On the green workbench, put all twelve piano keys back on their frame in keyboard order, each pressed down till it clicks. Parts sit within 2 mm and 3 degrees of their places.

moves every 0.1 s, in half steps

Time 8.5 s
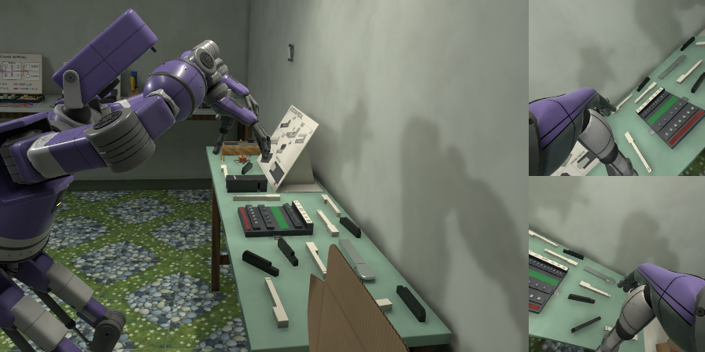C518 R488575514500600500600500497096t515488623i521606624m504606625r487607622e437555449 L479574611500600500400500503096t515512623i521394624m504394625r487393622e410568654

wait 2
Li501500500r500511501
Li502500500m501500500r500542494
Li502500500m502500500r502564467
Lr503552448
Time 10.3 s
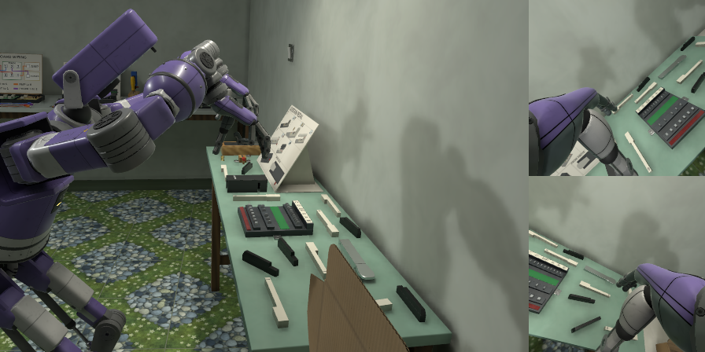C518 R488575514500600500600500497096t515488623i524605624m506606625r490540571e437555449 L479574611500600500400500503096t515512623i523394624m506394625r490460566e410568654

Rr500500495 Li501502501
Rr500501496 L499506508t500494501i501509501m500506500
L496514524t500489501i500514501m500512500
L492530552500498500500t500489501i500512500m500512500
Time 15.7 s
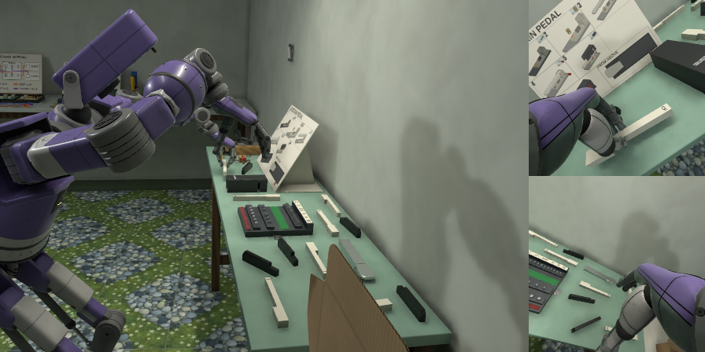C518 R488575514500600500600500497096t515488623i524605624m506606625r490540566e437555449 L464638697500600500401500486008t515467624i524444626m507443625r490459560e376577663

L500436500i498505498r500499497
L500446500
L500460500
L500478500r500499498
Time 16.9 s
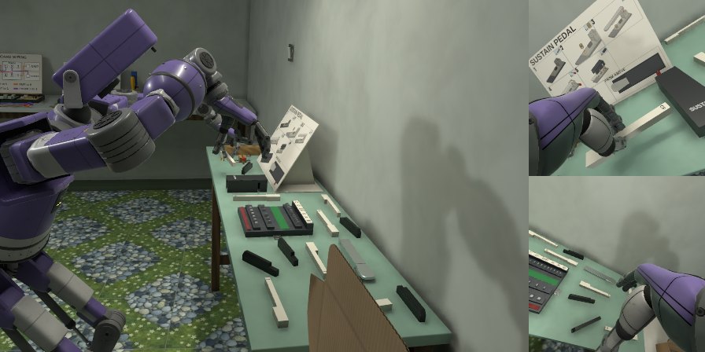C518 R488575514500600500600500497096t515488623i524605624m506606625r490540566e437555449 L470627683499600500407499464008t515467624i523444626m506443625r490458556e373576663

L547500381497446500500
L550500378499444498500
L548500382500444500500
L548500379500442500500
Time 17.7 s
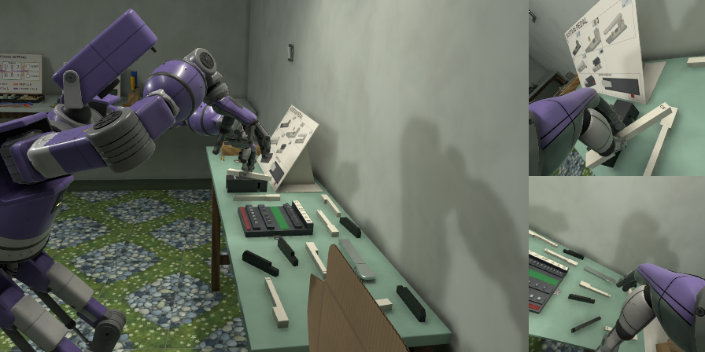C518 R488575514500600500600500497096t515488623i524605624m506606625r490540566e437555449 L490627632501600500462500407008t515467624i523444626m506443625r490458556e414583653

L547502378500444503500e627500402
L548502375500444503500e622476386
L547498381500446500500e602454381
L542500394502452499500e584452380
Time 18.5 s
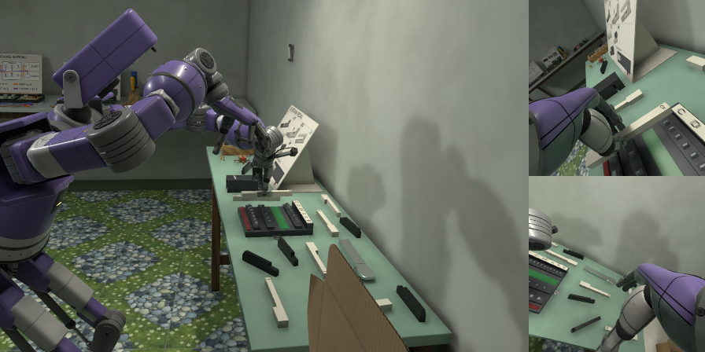C518 R488576514500600500600500497096t515488623i524605624m506606625r490540566e437555449 L504631596500600501519501402008t515467624i523444626m506443625r490458556e448574613

L500524497e500502497
L500512500e498498501
hold
Lt500488496i500505498r500499500
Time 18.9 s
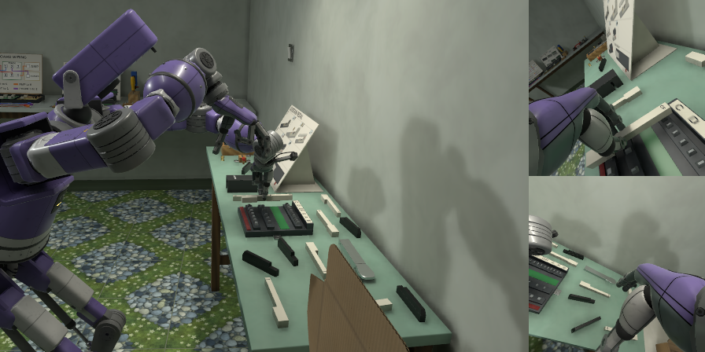C518 R488575514500600500600500498096t515488623i524605624m506606625r490540566e437555449 L505634596501600501518501402008t515467624i524444626m506443625r490458556e448574613

hold
hold
L502504499
L502508499502500499500e500498497
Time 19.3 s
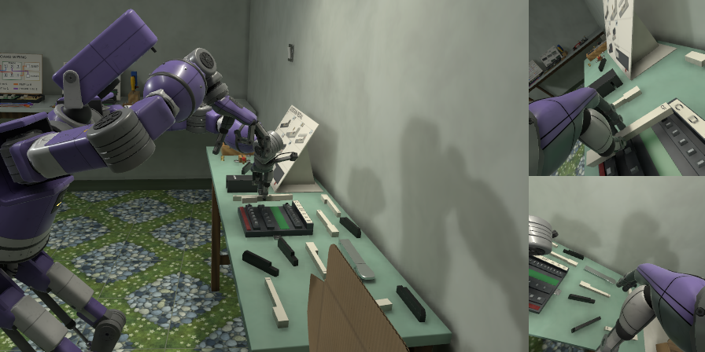C518 R488575514500600500600500498096t515488623i524605624m506606625r490540566e437555449 L505634596501600501518501402008t515466624i525444625m507443626r490457556e448575612

L502510499e502492493
L502510499e501490494
L500510500e502498496
L500512500
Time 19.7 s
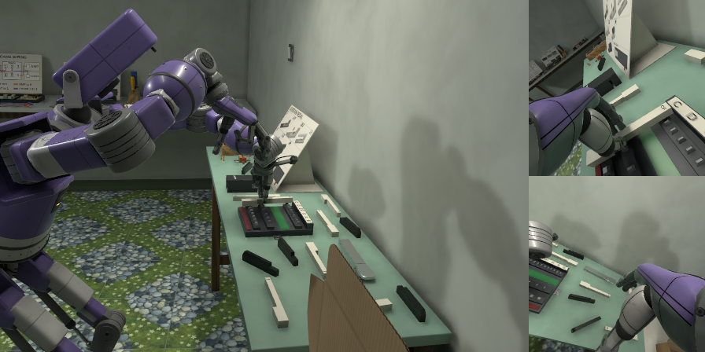C518 R488575514500600500600500497096t515488623i524605624m506606625r490540566e437555449 L505636596501600502518501402008t515466624i525444625m507443626r490457556e449573611

hold
hold
hold
Lt500494498i499502499m500503498
L500498500t500499500i500501500m500501500
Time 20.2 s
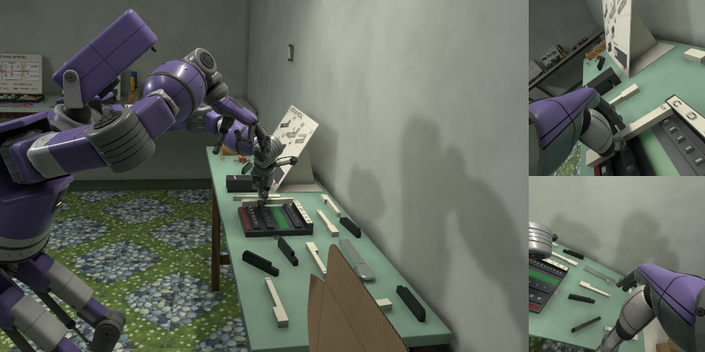C518 R488575514500600500600500497096t515488623i524605624m506606625r490540566e437555449 L505637596501600501518501402009t515467624i524443625m507443625r490457556e449574611

Lt500501500i500499500m500499500
Lt500502500i500498500m500498500
Lt500502500i500497500m500498500
Lt500502500i500497500m500497500
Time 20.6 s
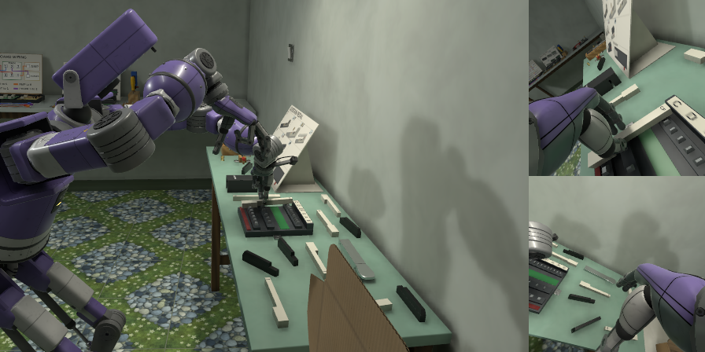C518 R488575514500600500600500497096t515488623i524605624m506606625r490540566e437555449 L505637596501600501518501402014t514469624i525441625m507441626r490457556e449574611

Lt500502500i500496500m500496500r500501501
L500498500t501497500i499504500m500504499r500503510
L500484500t501494500m500506500e497486502
L504470499i499506500e499474496
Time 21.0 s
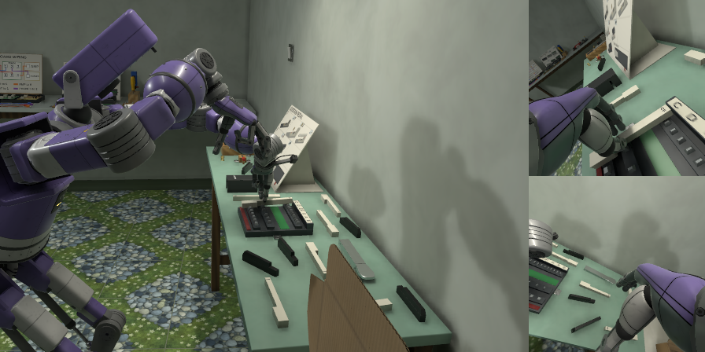C518 R488575514500600500600500497096t515488623i524605624m506606625r490540566e437555449 L505634596501600501518501402008t515466624i524443626m507443626r490460565e449573611

L529476495t500495500i500506500m500505500e510482467
L557492489498500501500t500496500i500506500m500506500e520502434
L567500486t500496500
L564500488498500501500t500496500
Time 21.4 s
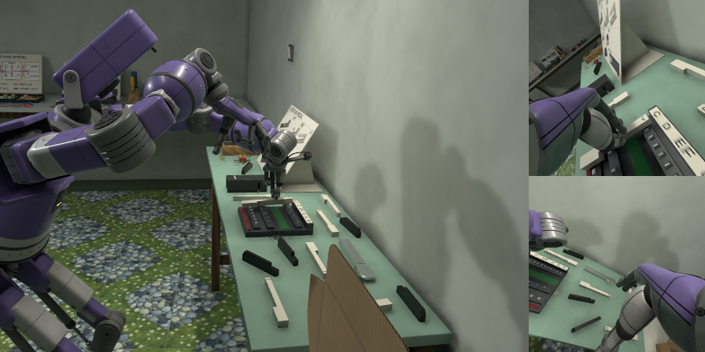C518 R488575514500600500600500497096t515488623i524605624m506606625r490540566e437555449 L516632594500600500519500402000t515461624i524449626m507449626r490460566e452572600

L555500490t500496500
L540500492t500499499i500501499m499501499
L521502494t500494498i499503499m499503498r500500499
L510502497t501490496i498505498m499505497r500500497
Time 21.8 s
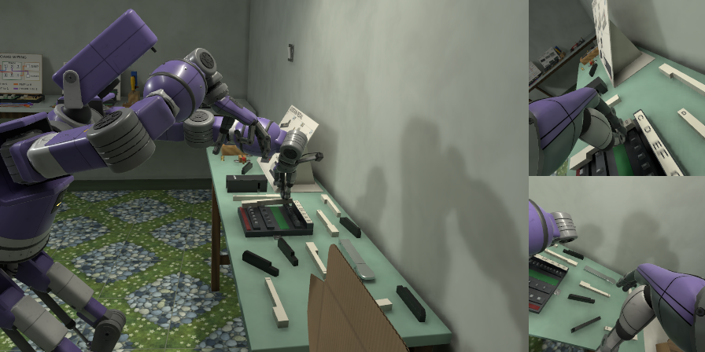C518 R488575514500600500600500497096t515488623i524605624m506606625r490540566e437555449 L523632593500600500519500402000t515459624i524450625m506450625r490460565e454578582

hold
Lt500497499i500502499m500501499r500500497
Lr500500497
L499504498
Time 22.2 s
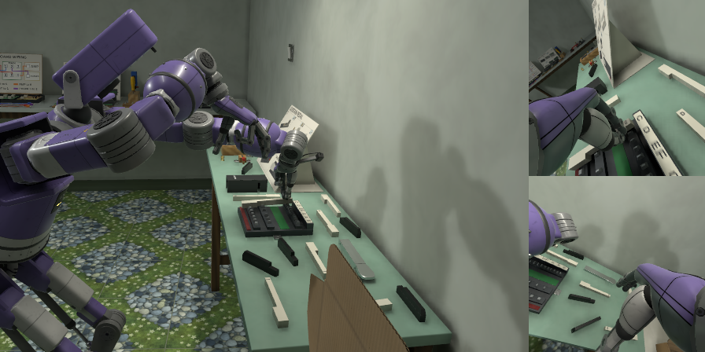C518 R488575514500600500600500498096t515488623i524605624m506606625r490540566e437555449 L523632593500600500518500402000t515459624i524450625m506450625r490460561e453579580

L493510498r500499498
L489514496
L490512497r500499500
L496506498
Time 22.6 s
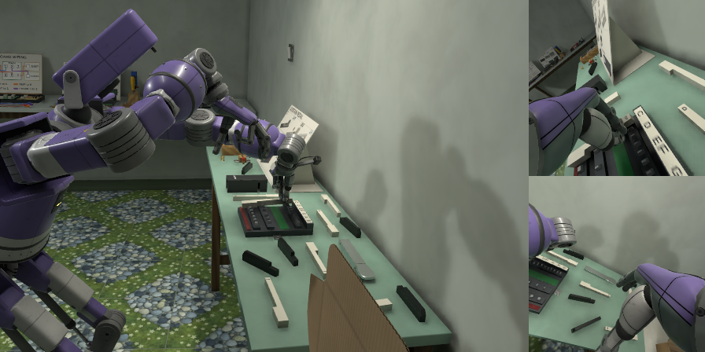C518 R488575514500600500600500497096t515488623i524605624m506606625r490540566e437555449 L521635592500600500518500402000t515459624i524450625m506450625r490459560e454578585

L500502503
L498502504
L498500507
L499498506
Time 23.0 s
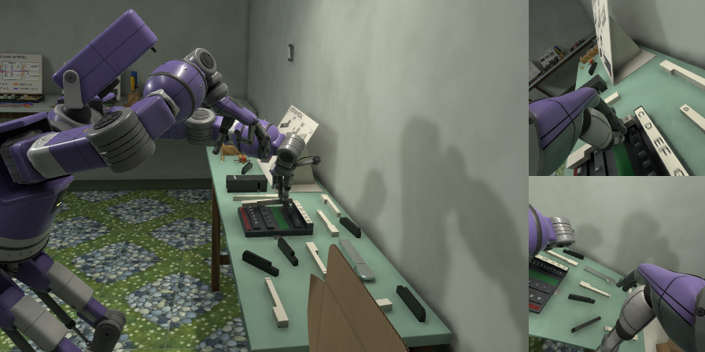C518 R488575514500600500600500497096t515488623i524605624m506606625r490540566e437555449 L521635593500600500518500402000t515459624i524450625m506450625r490458560e454578587

L500500507
L500500507
L498500507
L498500504
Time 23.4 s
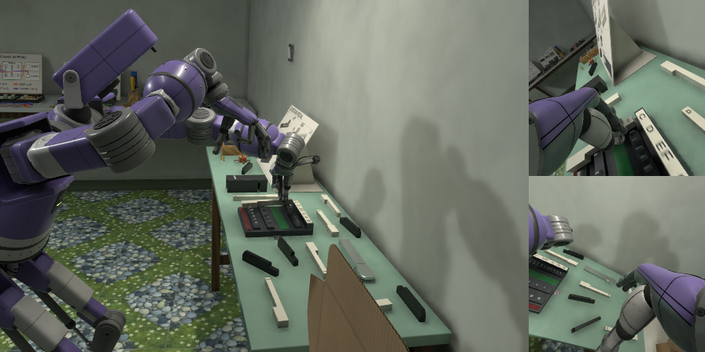C518 R488575514500600500600500497096t515488623i524605624m506606625r490540566e437555449 L521635594500600500518500402000t515459624i524450625m506450625r490458560e454578589

L500498503
L501496502
L500490500
L493488500
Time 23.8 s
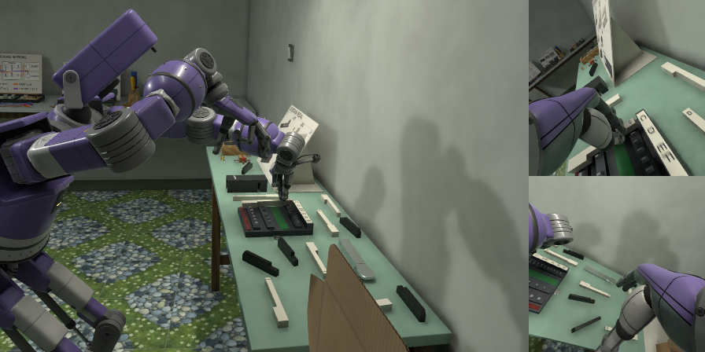C518 R488575514500600500600500497096t515488623i524605624m506606625r490540566e437555449 L521634594500600500518500402000t515459624i524450625m506450625r490458560e453577589

L471492502
L450498503e486472584
L444498503e483472576
L451500502498500501500
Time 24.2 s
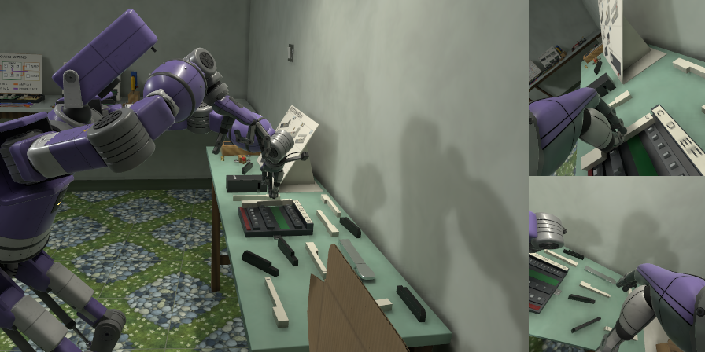C518 R488575514500600500600500498096t515488623i524605624m506606625r490540566e437555449 L511633595501600500518500402000t515459624i524450625m506450625r490458560e451572603

L467500500
L483500501
L493500500
hold
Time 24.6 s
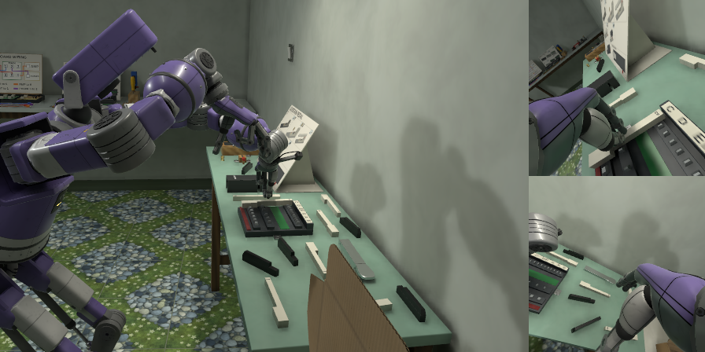C518 R488575514500600500600500497096t515488623i524605624m506606625r490540566e437555449 L508633595500600500518500402000t515459624i524450625m506450625r490458560e450571608

hold
L500506500
L500512500
L500508500
L500500500
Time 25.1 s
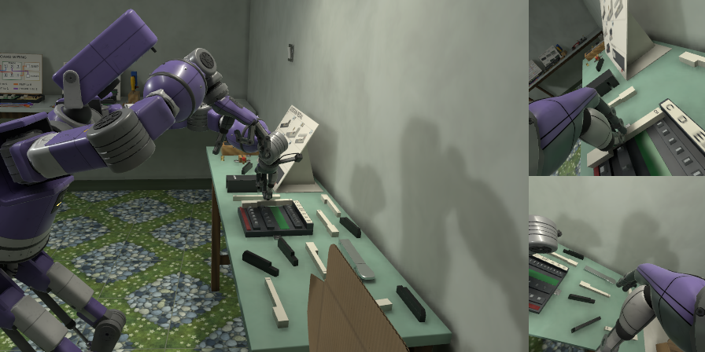C518 R488575514500600500600500497096t515488623i524605624m506606625r490540566e437555449 L508634595500600500518500402000t515459624i524450625m506450625r490458560e450572608

L500498500500502500500
hold
L502502499
L500504500
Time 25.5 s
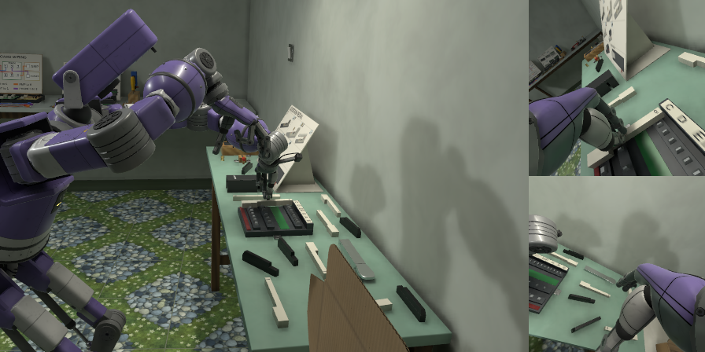C518 R488575514500600500600500498096t515488623i524605624m506606625r490540566e437555449 L508634595500600500518500402000t515459624i524450625m506450625r490458560e450571608

L500510500501500502500
L500514500
L499516498
L499516498
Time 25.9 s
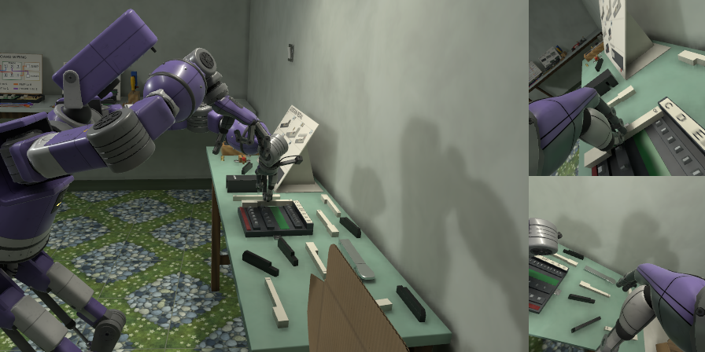C518 R488575514500600500600500498096t515488623i524605624m506606625r490540566e437555449 L508636595500600501518501402000t515459624i524450625m506450625r490458560e450573607

L499524498
L499528498
hold
Lm500501500
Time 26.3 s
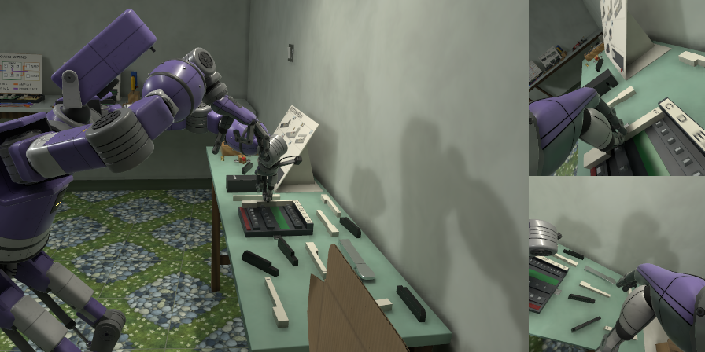C518 R488575514500600500600500498096t515488623i524605624m506606625r490540566e437555449 L508636595501600501518501402000t515459624i524452624m506451624r490458560e450573607

hold
hold
R501504489500498500500t500505501i500491501m500494500 L499514496t501498499i500498500m500499500
R496506472500494500500t500511501i500486501m500489500 L499498496t500505500i501491501m501491501r500501503
R487512444500490500500t500511501i500486500m500488500 L500470497t500513501i501484502m500487501r500501505
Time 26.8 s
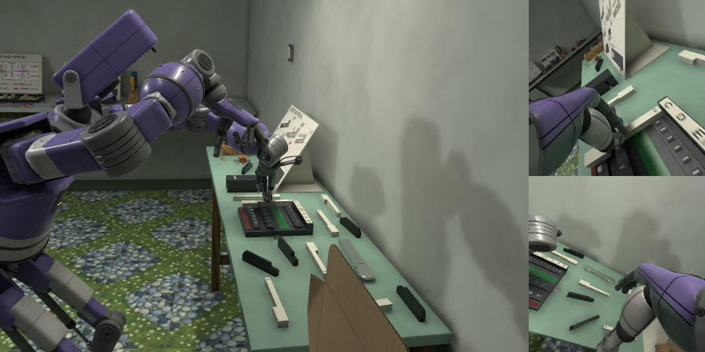C518 R487576510500600500600500500085t515495624i524594626m506598625r490540566e435556446 L508636595499600501517501402000t515461624i524447625m506446625r490459562e450573607

R479516420500486500500t500513500i500489500m500488500 L499446498t500516501i500486501m500483501r500501505e494460502
R473520400501482502500t500512500i500488500m500488500 L497450500i499487500e496456498
R471522391501478502500t500513500i500487500m500488500 L499472498m500493500e498474497
R475522396500480500500t500513500i500488500m500488500 Le499492498
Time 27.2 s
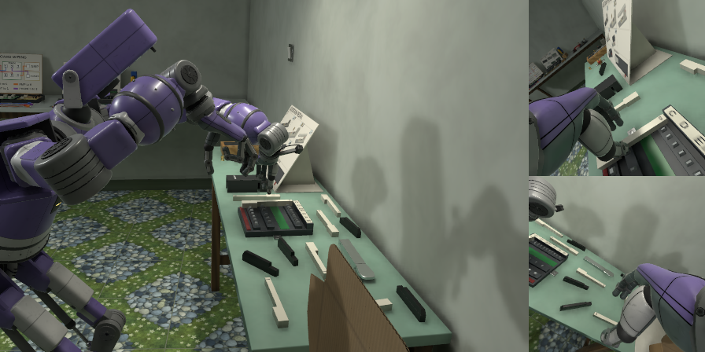C518 R482581489500600500599500514056t515510624i524579625m506583625r490540566e423563429 L508627594500600500517500402029t515475624i523432625m506432625r490460566e449566607

R478520409498484501500t500511500i500488500m500488500 L501498502i500499500
R483514435498488501500t500510500i500495500m500488500
R489510460498492501500t500509500i500495500m500493500
R495504481t500502500i500497500m500495500
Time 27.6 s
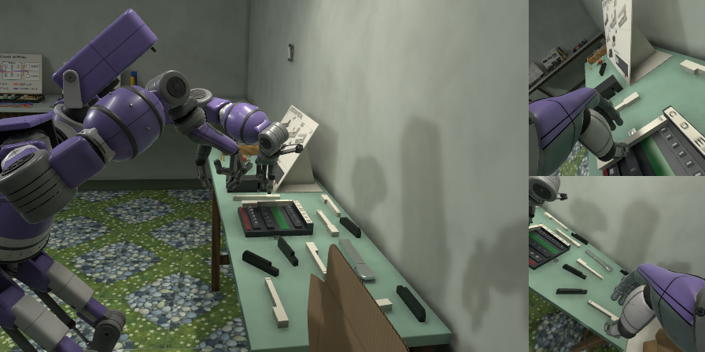C518 R479583476500600499598500522033t515522624i524570625m506571625r490540566e411568420 L508627595499600500518500402030t515476624i524431625m506431625r490460566e449566607

Rt500503500m500497500
L500500500
Rt501512498i499494499m500494498r500500498
Rt500501500i500499500m500499500r500500499 B501500501
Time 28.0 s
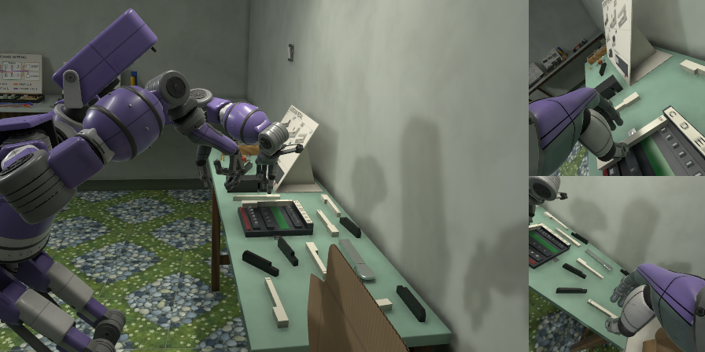C518 R479583476500600499598500522022t516528624i523565625m506566624r490540565e410568420 L508627595499600500518500402030t515476624i524431625m506431625r490460566e449566607

Rt500508498i500496499m500496499r500500499 B508501506
Rt499497501i501503501m500502501r500500501 B522502516
B537503527
R511506501501500502500t500496501 B549505536
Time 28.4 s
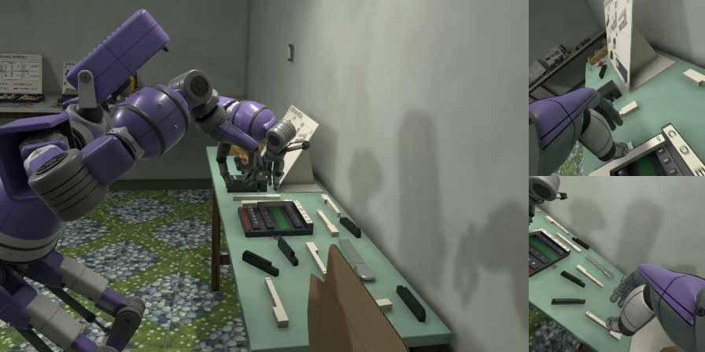C518 R492583484500600500596500527025t515527624i524567626m506567625r490540566e424568423 L515627604500600500523500403030t515476624i524431625m506431625r490460566e454566612

Ri500501500 B556506541
B558506542
B554505539
B547505535
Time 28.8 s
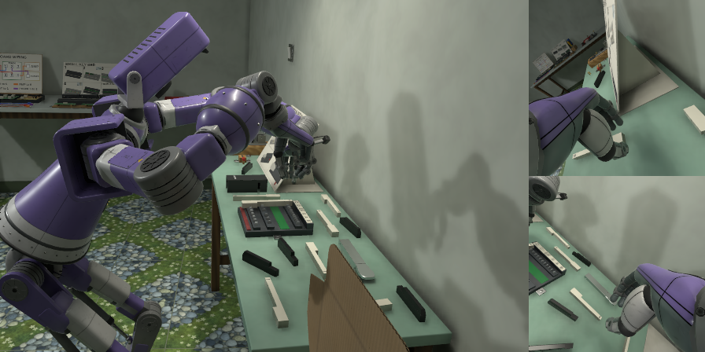C518 R522584504500600500592500539026t515526624i524568626m506567625r490540566e461568435 L530627626499600500535500406030t515476624i524431625m506431625r490460566e469566626

B534503525
B518502514
hold
hold
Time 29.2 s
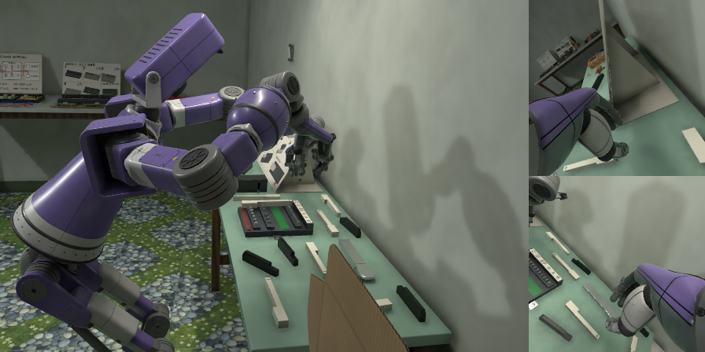C518 R530583510499600500591501542026t515526624i524568626m506567625r490540566e476568441 L534627632499600500538500408030t515476624i524431625m506431625r490460566e474566632

hold
hold
hold
hold
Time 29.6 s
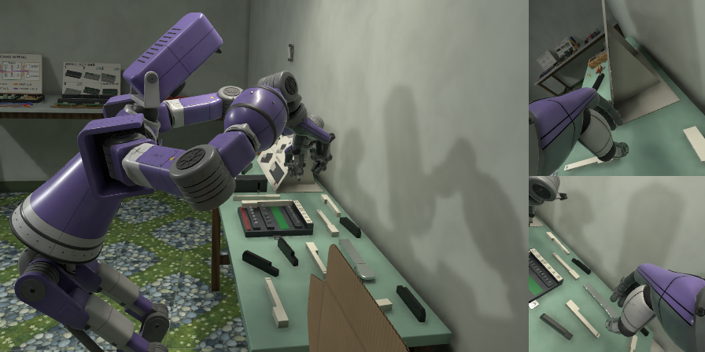C518 R530583510500600500591500542026t515526624i524568626m506567625r490540566e475568441 L533627632499600500538500407030t515476624i524431625m506431625r490460566e473566632

hold
hold
hold
L504500492500508500500
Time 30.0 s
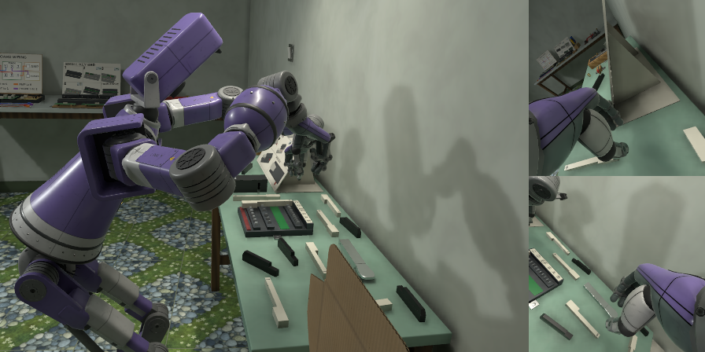C518 R530583510500600500591500542026t515526624i524568626m506567625r490540566e475568441 L533627632499600500538500407030t515476624i524431625m506431625r490460566e473566632

L509500478499520498500
L515500458496536498500
L523500442494552499500
L529500430494564499500
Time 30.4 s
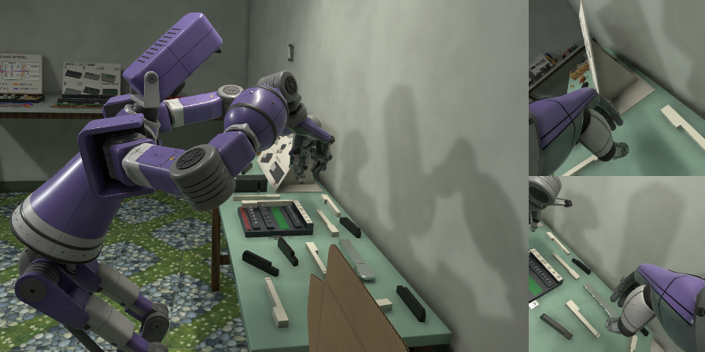C518 R530583510500600500591500542026t515526624i524568626m506567625r490540566e475568441 L537627622500600498508498400030t515476624i524431625m506431625r490460566e473565632

L531500423494572499500e503484490
L533500422493572500500
L533500419491574502500
L533500419492574503500
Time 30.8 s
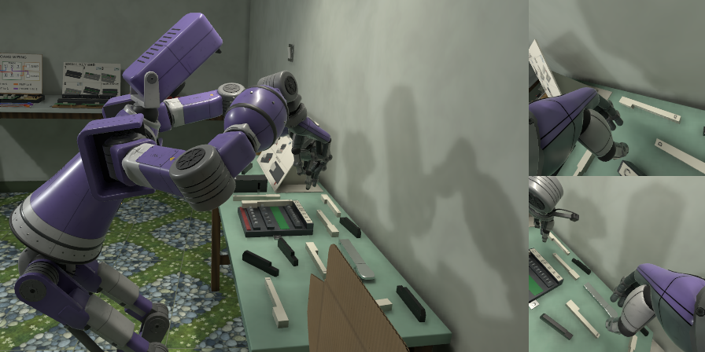C518 R530583510500600500591500542026t515526624i524568626m506567625r490540566e475568441 L544627605496600494456493410030t515476624i524431625m506431625r490460566e474563629

L535500420494574502500
L535500418492574503500e508504484
L535500418492574503500e513506477
L535500420495570504500e514510472
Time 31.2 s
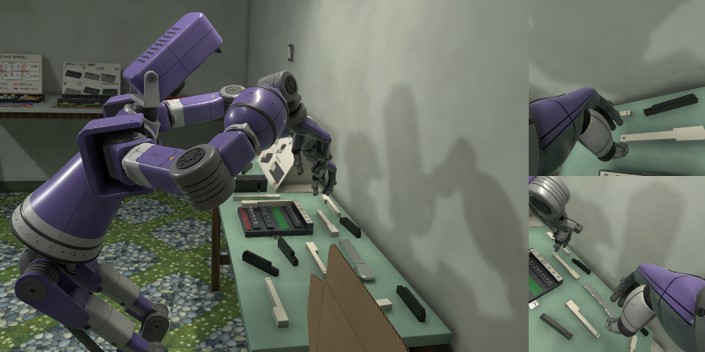C518 R530583510500600500591500542026t515526624i524568626m506567625r490540566e475568441 L551627588489599494416488446030t515476624i524431625m506431625r490460566e476564625

L531504426496566505500e516516468
L525510440495554504500e515522473
L518518458497538502500e510524480
L510536477498522501500e507526487
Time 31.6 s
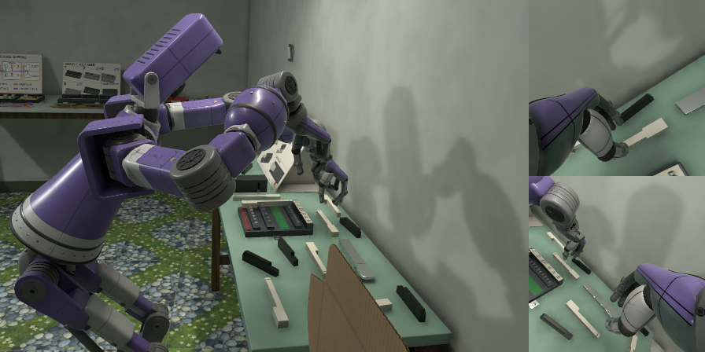C518 R530583510500600500591500542026t515526624i524568626m506567625r490540566e475569441 L556629577485599497403484479030t515476624i524431625m506431625r490460566e479568619

L505546491e505522491
L500546497
L500528500
L500514503
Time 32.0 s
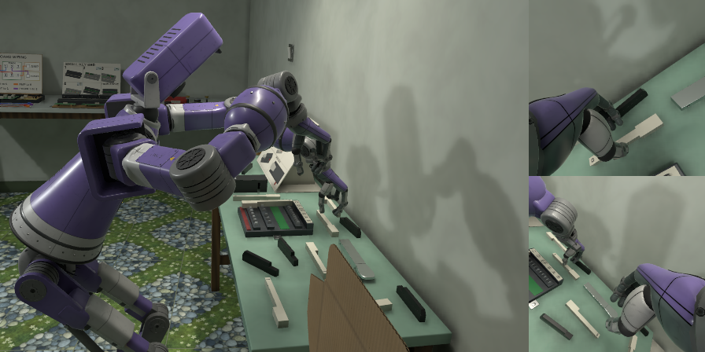C518 R530583510500600500591500542026t515526624i524568626m506567625r490540566e475568441 L556638576484599497403484481030t515476624i524431625m506431625r490460566e480572618

hold
hold
hold
L500508500
L498518501500502500500
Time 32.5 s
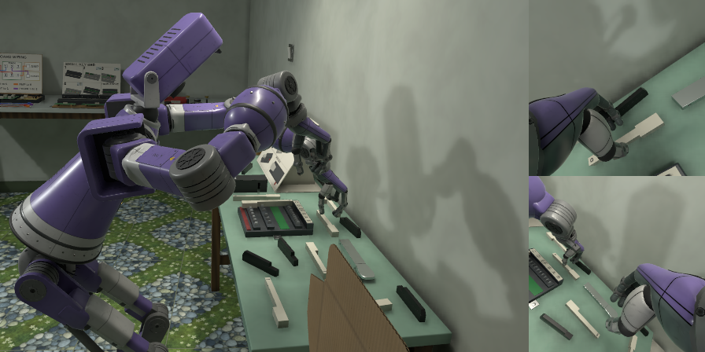C518 R530583510500600500591500542026t515526624i524568626m506567625r490540566e475568441 L556639576485599497403484481030t515476624i524431625m506431625r490460566e480573618

L497528500
L497532500
L500528500
L500522500
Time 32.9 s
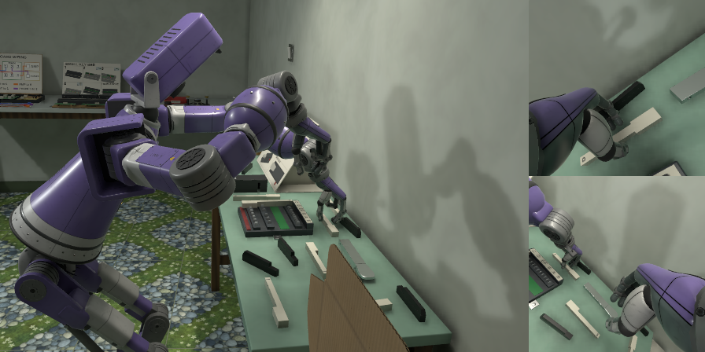C518 R530583510500600500591500542026t515526624i524568626m506567625r490540566e475568441 L556645576484599497403484481030t515476624i524431625m506431625r490460566e480576618

L500516500
L500510500
hold
L500502500
